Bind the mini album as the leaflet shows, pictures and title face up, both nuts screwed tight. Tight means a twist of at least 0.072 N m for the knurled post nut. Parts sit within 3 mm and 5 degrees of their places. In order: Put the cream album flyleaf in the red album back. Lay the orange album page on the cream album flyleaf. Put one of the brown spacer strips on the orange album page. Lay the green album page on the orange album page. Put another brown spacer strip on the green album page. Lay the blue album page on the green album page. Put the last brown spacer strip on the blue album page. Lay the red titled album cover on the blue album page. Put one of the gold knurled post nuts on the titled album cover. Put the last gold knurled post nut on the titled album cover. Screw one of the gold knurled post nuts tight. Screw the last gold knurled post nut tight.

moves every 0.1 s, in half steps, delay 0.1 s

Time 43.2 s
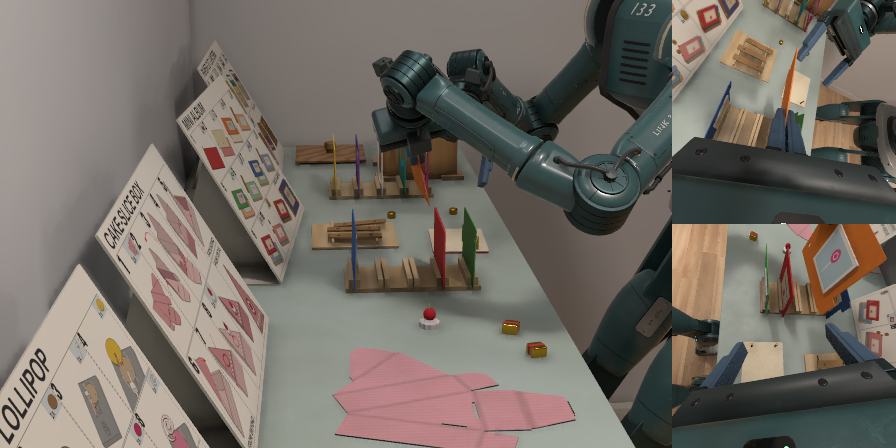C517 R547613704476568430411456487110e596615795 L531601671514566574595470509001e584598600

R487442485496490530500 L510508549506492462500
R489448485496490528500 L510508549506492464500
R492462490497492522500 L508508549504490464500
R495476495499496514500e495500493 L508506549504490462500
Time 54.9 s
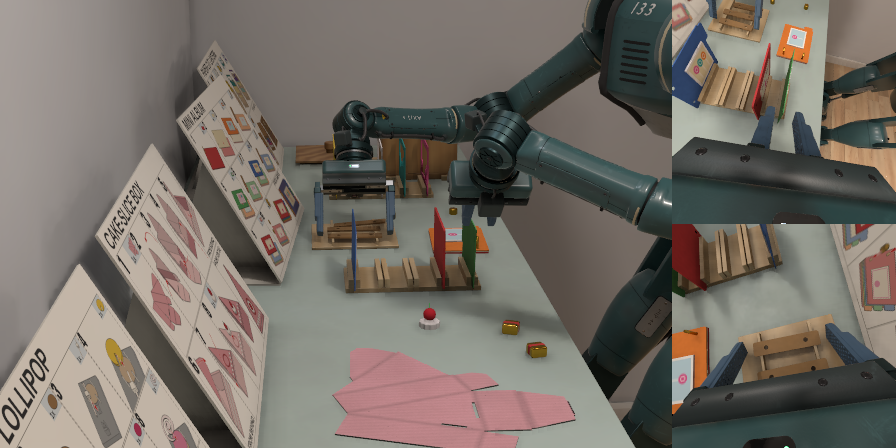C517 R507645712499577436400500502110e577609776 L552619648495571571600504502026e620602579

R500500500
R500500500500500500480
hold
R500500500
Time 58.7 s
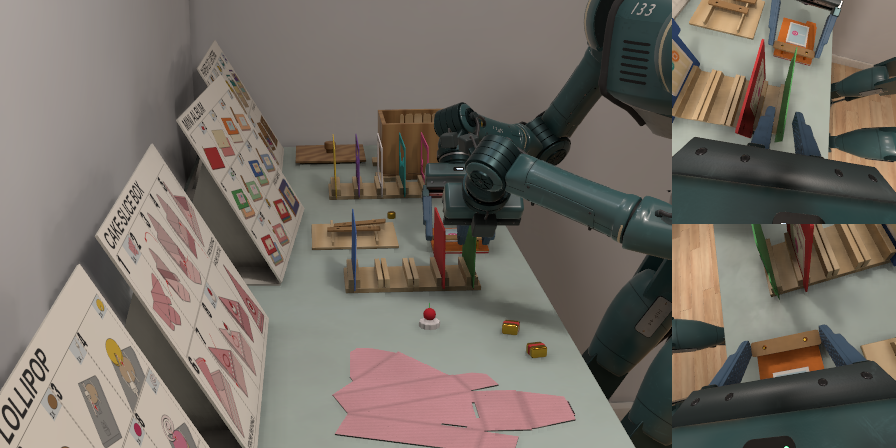C517 R551643699498577436400500502094e601623787 L551630659497571570600503501026e617609585

L500500500500500500474
hold
hold
hold
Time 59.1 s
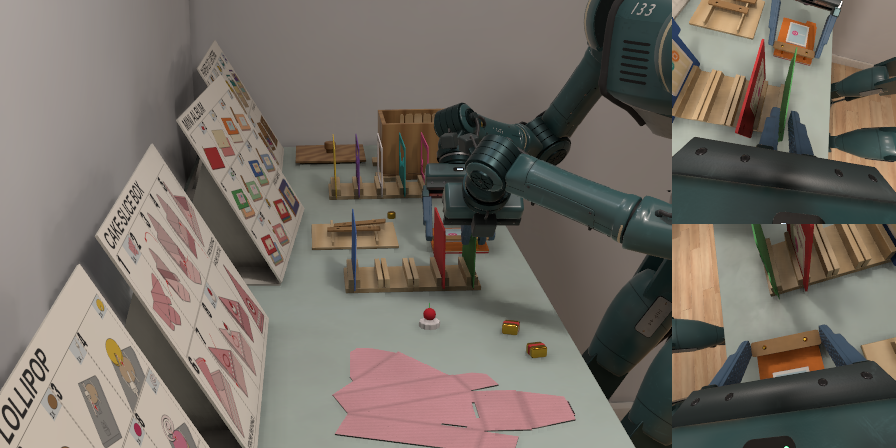C517 R552643699498577436400500502094e601623787 L551630659497571570600503501005e617609585

hold
hold
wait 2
R500502500
R502504500
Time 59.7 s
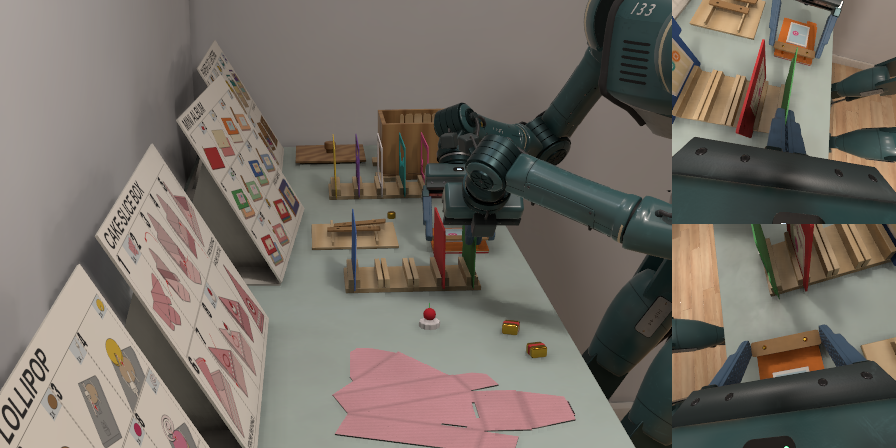C517 R551643699498577436400500502094e601623787 L551630659496571570600503502001e617609585

R502508500
R500510500
R500512500
R500510500
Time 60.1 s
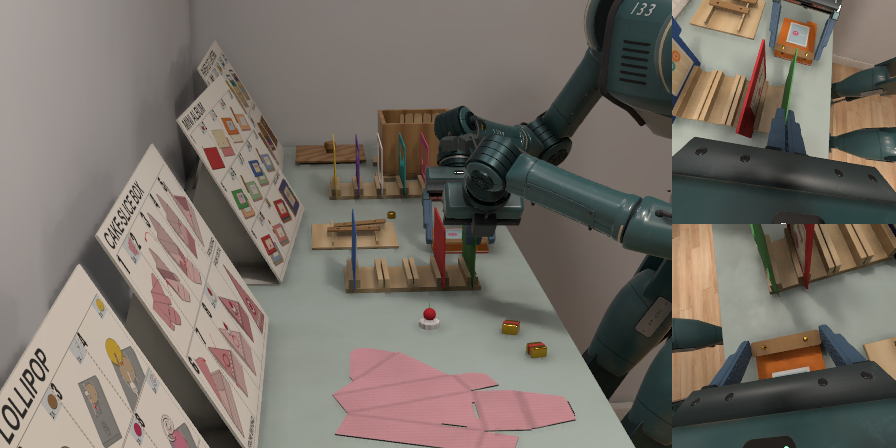C517 R552645699498577436400500502094e602623787 L551630659496571570600504502001e617609585

R500506500
hold
hold
hold
R500500500500498502510
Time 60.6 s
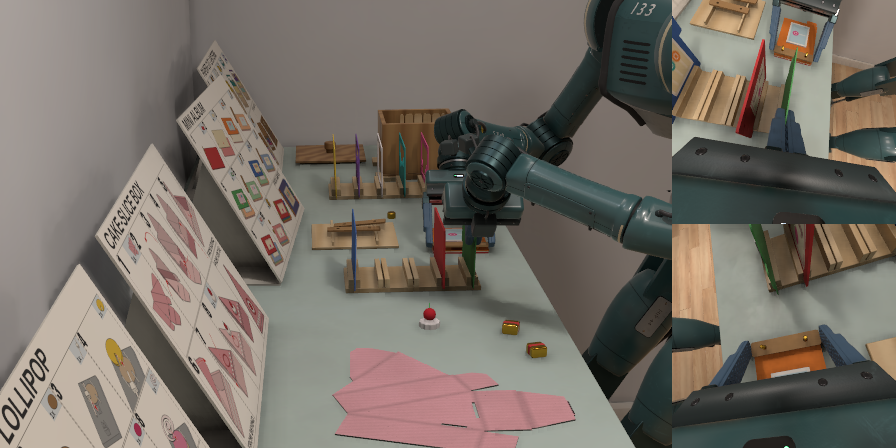C517 R552646699498577436400500502094e602623787 L551630659496571570600504502001e617609585

R500500500500498502508
R500500500500500500500
hold
R500492500500500500509 L500490500
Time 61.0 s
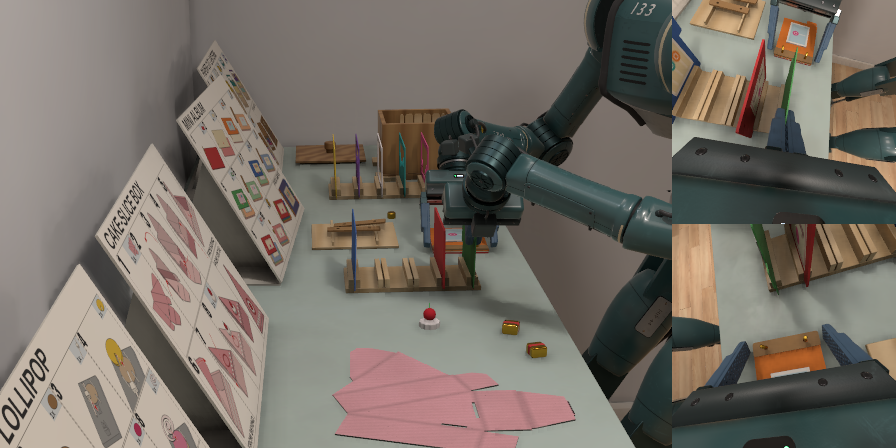C517 R552646699498577436400499502102e602623788 L551630659496571570600504502001e617609585

R499476504 L500472500
R499454506499500504500 L500444500
R496434507498498510500 L498416500
R494428507498494518500 L498400502
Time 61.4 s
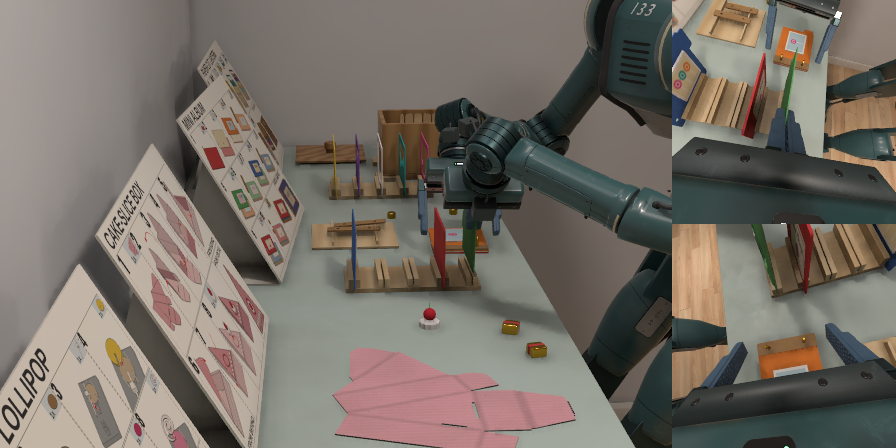C517 R551637700496576435400496501110e600621789 L551619658497571570600503502001e614606584

R489432506499490526500 L497390505500500498500e453474502
R487440501498488530500 L493408515502498488500e441480516
R485442501495488532500 L487444532503494474500
R485442501495488532500 L480478545506492464500
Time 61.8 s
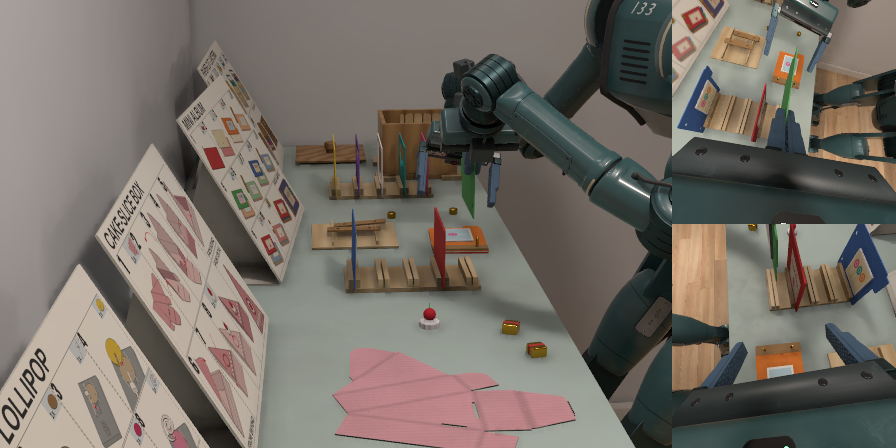C517 R549624701486573433403475493110e597618792 L550601662502570571600494503001e602601587

R485440501495488532500e489490506 L477498548506492462500
R488440499497488532500e489492504 L477508548506492462500
R488442499497490532500 L477510548504490464500
R485442501495490532500 L477508548504490464500
